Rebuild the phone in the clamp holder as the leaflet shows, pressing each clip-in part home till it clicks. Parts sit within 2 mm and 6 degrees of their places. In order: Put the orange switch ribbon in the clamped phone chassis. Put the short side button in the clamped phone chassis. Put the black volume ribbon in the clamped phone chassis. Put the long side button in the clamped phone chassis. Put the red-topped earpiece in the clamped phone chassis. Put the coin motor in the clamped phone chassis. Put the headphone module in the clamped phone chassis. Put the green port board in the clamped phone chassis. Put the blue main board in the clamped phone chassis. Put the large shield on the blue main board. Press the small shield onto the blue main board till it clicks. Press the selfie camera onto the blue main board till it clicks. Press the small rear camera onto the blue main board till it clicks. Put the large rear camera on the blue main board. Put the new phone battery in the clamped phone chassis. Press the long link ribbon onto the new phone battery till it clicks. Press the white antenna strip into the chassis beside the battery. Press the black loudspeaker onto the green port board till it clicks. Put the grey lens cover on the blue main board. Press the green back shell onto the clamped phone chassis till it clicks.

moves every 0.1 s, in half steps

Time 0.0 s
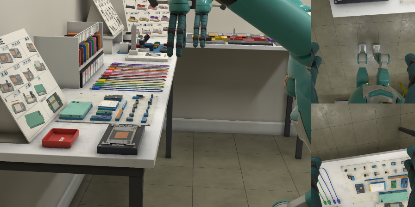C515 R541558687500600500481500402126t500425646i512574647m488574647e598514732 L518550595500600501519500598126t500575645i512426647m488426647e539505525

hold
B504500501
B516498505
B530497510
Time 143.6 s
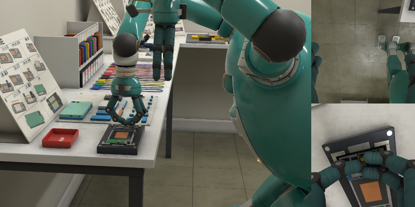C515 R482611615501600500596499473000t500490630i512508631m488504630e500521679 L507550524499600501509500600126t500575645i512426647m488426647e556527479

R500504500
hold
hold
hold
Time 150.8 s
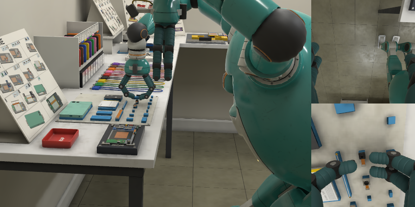C515 R487613695501600500599499483016t500483630i512516631m488516631e538525739 L507550524499600501509500600126t500575645i512426647m488426647e556527479

R500508500
R500510500
R500510500
R500508500
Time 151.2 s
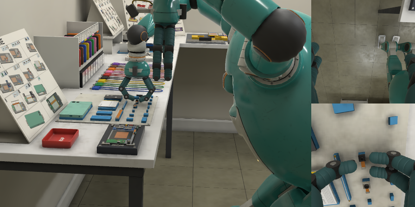C515 R487615695501600500599499483016t500483630i512516631m488516631e537526739 L507550524499600501509500600126t500575645i512426647m488426647e556527479

hold
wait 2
Rt500505500i500495500m500495500
hold
Rt500505500i500495500m500495500
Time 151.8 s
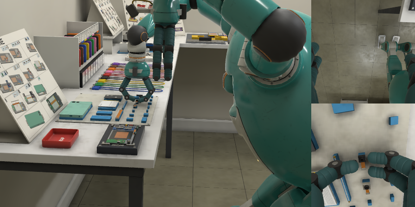C515 R487616695501600500599499483010t500486630i512513631m488513631e537526739 L507550524499600501509500600126t500575645i512426647m488426647e556527479

Rt500504500i500495500m500494500
Rt500503500i500495500m500495500
Rt500504500i500495500m500494500
Rt500500499i500499499m500499499
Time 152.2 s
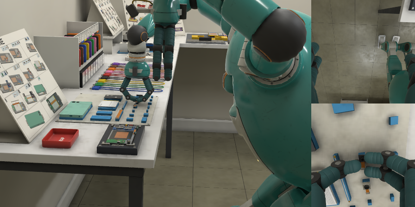C515 R487615695501600500599499483003t500489631i512510632m488508632e537526739 L507549524499600501509500600126t500575645i512426647m488426647e556527479

Rt500501498i500498498m500499498
hold
Rt500504498i500497499m500498499
hold
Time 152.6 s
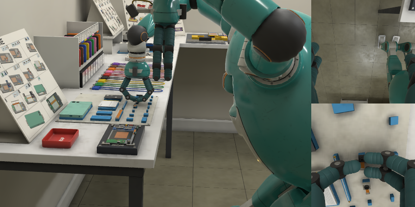C515 R487615695501600500599499483004t500488630i512509631m488508631e537526739 L507550524499600501509500600126t500575645i512426647m488426647e556527479

hold
R500494500
R499488498
R498482492
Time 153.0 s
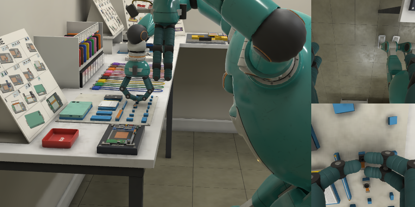C515 R487614695501600500599499483003t500489630i512510632m488508631e537525739 L507550524499600501509500600126t500575645i512426647m488426647e556527479

R498478481
R496472464500498500500
R494468445e473480475
R493474424500498500500e457476460
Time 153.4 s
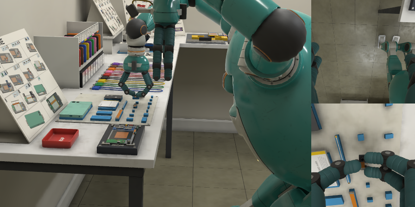C515 R486609689500600500599500484003t500489630i512510632m488508631e534523736 L507549524499600500509500600126t500575645i512426647m488426647e556527479

R492484409500496500500e446478450
R490494403
R490498403499496498500
R493502404
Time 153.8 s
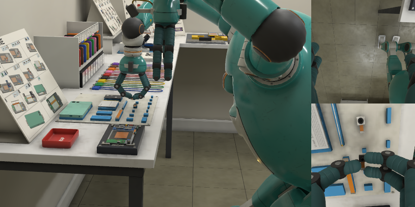C515 R484606667501600500599499487003t500489630i512510632m488508631e521519724 L507549524499600500509500600126t500575645i512426647m488426647e556527479

R492500402498498501500e446492428
R490500403498496501500e451492424
R490500403
R493500404500498500500
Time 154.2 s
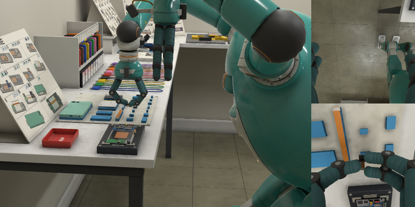C515 R482606646501600500599499489003t500489630i512510632m488508631e509518707 L507550524499600500509500600126t500575645i512426647m488426647e556527479

R491500405500496500500
R491500405498496501500t500503498i500496497
R492502407498496501500e474504417
R493504419
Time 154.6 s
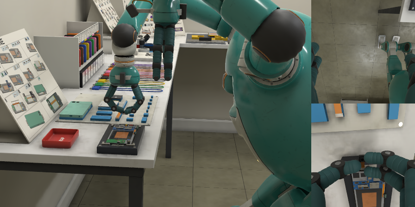C515 R480606625502600500600498492003t500488630i512509631m488508631e502520689 L507549524499600500509500600126t500575645i512426647m488426647e556527479

R494508436
R497514460
R498516477500498500500
R499514489
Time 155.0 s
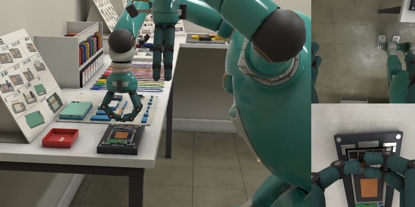C515 R479609615502600500600498493003t500488630i512509631m488508631e499522679 L507550524499600500509500600126t500575645i512426647m488426647e556527479

R500510496
hold
hold
hold
R498502501
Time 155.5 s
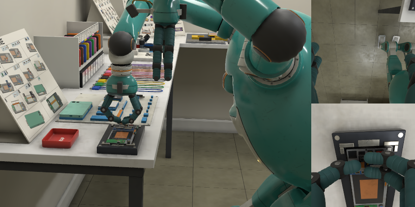C515 R479610614502600500600498493003t500488630i512509631m488508631e499523679 L507550524499600501509500600126t500575645i512426647m488426647e556527479

R498506501
R500508500
R500506500
R500506500498498501500
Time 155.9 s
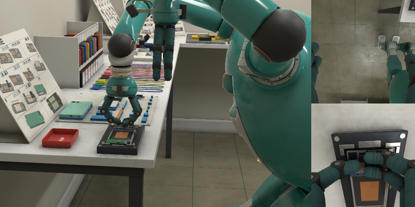C515 R479612614502600500600498493003t500488630i512509631m488508631e499524679 L507550524499600501509500600126t500575645i512426647m488426647e556527479

R500506500
hold
hold
Ri500497499m500499500
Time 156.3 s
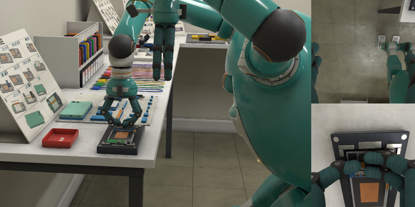C515 R479612614501600499600499494003t500488630i512509631m488508631e499524679 L507550524499600501509500600126t500575645i512426647m488426647e556527479

Rt500501500i500499500
Rt500499500i500501500m500501500
Rt500497500i500502500m500502500
Rt500496500i500504500m500504500
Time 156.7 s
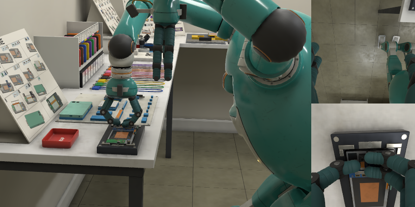C515 R479612614501600499600499494005t500487630i512510631m488509631e499524679 L507550524499600501509500600126t500575645i512426647m488426647e556527479

Rt500494500i500507500m500508500
hold
Rt500498500
Rt500500499
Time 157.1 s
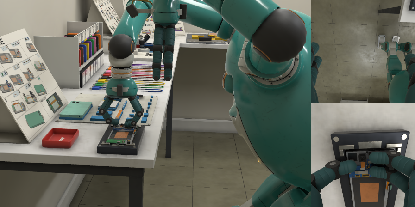C515 R479612614501600499600499494017t500482630i512517631m488517631e499524679 L507550524499600501509500600126t500575645i512426647m488426647e556527479

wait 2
R500498500
hold
R500496500
R500494500
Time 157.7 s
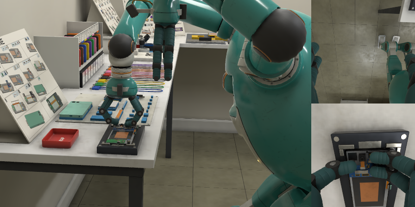C515 R479612614501600499600499494017t500482629i512517631m488517631e499524679 L507550524499600501509500600126t500575645i512426647m488426647e556527479

R500492500
R500492500
R500494500
R500496500
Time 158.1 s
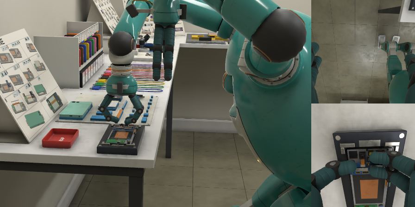C515 R479610614501600499600499494017t500482629i512517631m488517631e499523679 L507550524499600501509500600126t500575645i512426647m488426647e556527479

hold
hold
hold
R508500503501502493500
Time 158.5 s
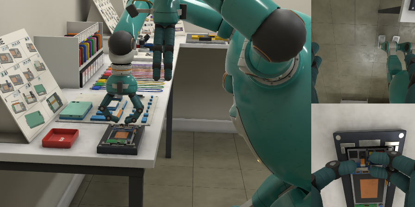C515 R479610614502600500600498494017t500482629i512517631m488517631e499523679 L507550524499600501509500600126t500575645i512426647m488426647e556527479

R516500506499502485500
R519500507498500481500
R518502505499498483500
R511510504499500489500
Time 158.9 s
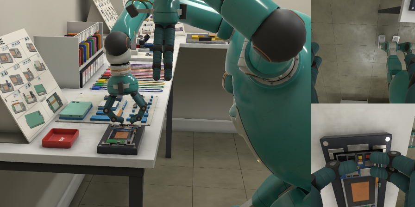C515 R483610616514599499599486494017t500482629i512517631m488517631e499526681 L507549524499600501509500600126t500575645i512426647m488426647e556527479

R503516501500500496500
R500516500
R502516499
R503516501t500498503
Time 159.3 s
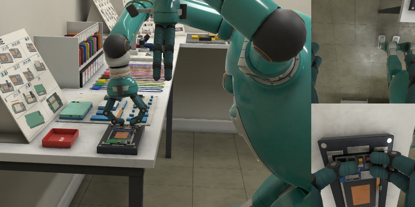C515 R483612616515599499599485493015t500485627i512517631m488517631e498527681 L507549524499600500509500600126t500575645i512426647m488426647e556527479

R503516501
Rt500496505
R504512500
R504506500t500495506
R504498500t500494506
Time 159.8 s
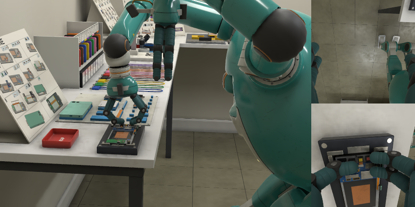C515 R483612616515599499599485493016t500484628i512517631m488517631e498527681 L507550524499600500509500600126t500575645i512426647m488426647e556527479

R504494500t500494506
R502492499
hold
hold
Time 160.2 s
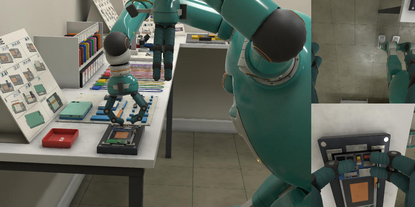C515 R483610616515599499599485494020t500480632i512517631m488517631e498526681 L507549524499600501509500600126t500575645i512426647m488426647e556527479

Rt500499500
Rt500500499
R500500500t500499499i500501500m500501500
R500494500t500499498m500501499
R499488503t500501498
R499482507501506502500
R501478515501512502500
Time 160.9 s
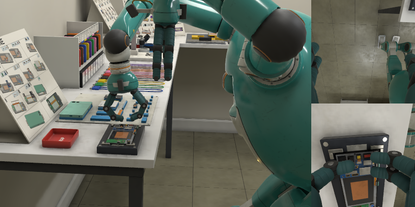C515 R483608616515599499599485492021t500480630i512518631m488517630e499525682 L507550524499600501509500600126t500575645i512426647m488426647e556527479

R501482530501520502500
R502490546501530502500
R501494564500544504500e524472560
R501498577500554504500
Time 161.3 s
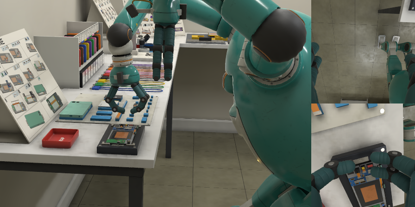C515 R483605626512599496594488469020t500480630i512518631m488518630e502520692 L507550524499600501509499600126t500575645i512426647m488426647e556527479

R502500581502556504500
R501500583504556503500
R501500581504556503500
R502500581504558503500
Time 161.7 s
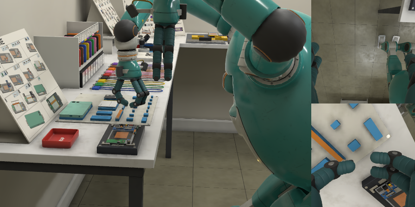C515 R484605641508600494577490436020t500480630i512518631m488518630e510516707 L507550524499600501509499600126t500575645i512426647m488426647e556527479

R502500581504556503500
R502500581505556502500
R502500581505556502500e544488548
R502500581505556502500
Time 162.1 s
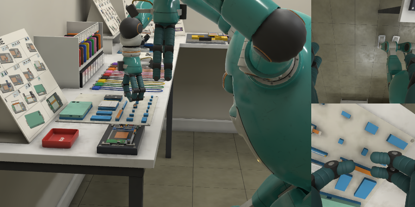C515 R484605659503600494543494410020t500480630i512518631m488518630e520514720 L507550524499600501509499600126t500575645i512426647m488426647e556527479

R502506581505556502500
R502514579506554499500e536520549
R501522568504548500500e528526542
R500526553504538500500
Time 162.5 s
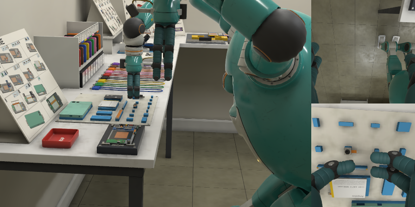C515 R485608678500600497498497400020t500480630i512518631m488518630e528517730 L507549524499600501509500600126t500575645i512426647m488426647e556527479

R501522535504524500500
R500516520503514501500
R501514511500506500500
R502510504
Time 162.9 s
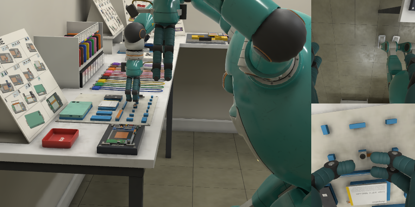C515 R485612683500600499485499401020t500480630i512518631m488518630e530519732 L507550524499600501509500600126t500575645i512426647m488426647e556527479

R500504500
hold
hold
R500504500500502500500
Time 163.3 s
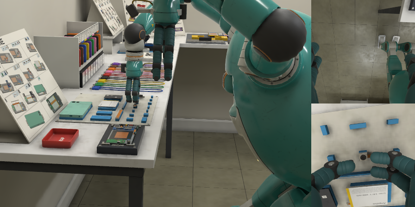C515 R485613683500600499485499401020t500480630i512518631m488518630e530520732 L507550524499600501509500600126t500575645i512426647m488426647e556527479

R499508498
R499510498
R500510500
R500508500500502500500
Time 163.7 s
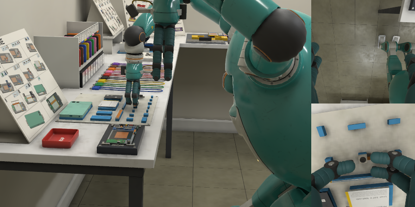C515 R485615683501600499484499401020t500480630i512518631m488518630e529520732 L507550524499600501509500600126t500575645i512426647m488426647e556527479

R500506500
R500504500500500500500
hold
hold
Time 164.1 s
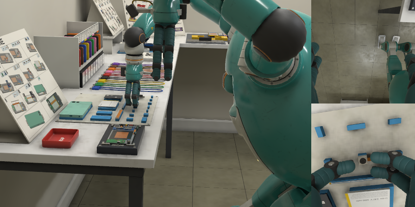C515 R485616683500600499484499401020t500480630i512518631m488518630e528521731 L507550524499600501509500600126t500575645i512426647m488426647e556527479

hold
Rt500506499i500494499m500495500
hold
Ri500495500
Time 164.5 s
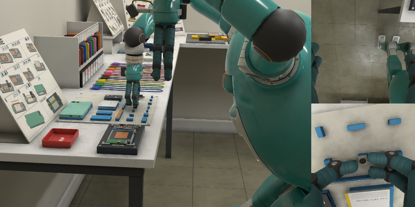C515 R485616683501600499484499401011t500485629i512513630m488514630e528521731 L507550524499600501509500600126t500575645i512426647m488426647e556527479

Rt500503500i500495500m500495500
Rt500503500i500495500m500495500
Rt500503500i500495500m500495500
Rt500499500i500500499m500495500
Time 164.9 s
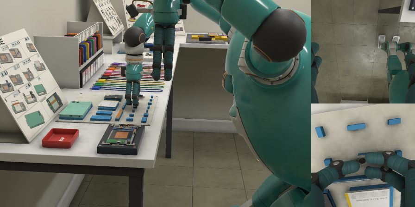C515 R485615683500600499484499401006t500487630i512511632m488508630e528521731 L507549524499600501509500600126t500575645i512426647m488426647e556527479

Ri500500499m500495500
Rt500502499i500498499m500500499
Ri500497499m500501499
Rt500503499
